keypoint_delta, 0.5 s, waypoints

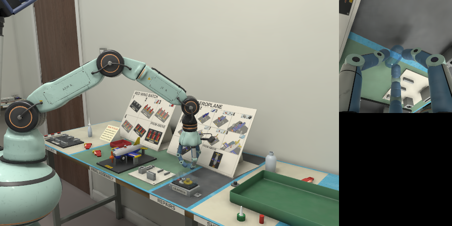R 79 474 1179, 1 100 0, -71 1 -70, 25, tips 0 -20 146, 18 11 146, -18 11 146. Base. Camera 518, 0 21 98, 100 2 0

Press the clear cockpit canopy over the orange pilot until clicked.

R496489503489500489510499510t500512495i487492494m513490492 B500500500
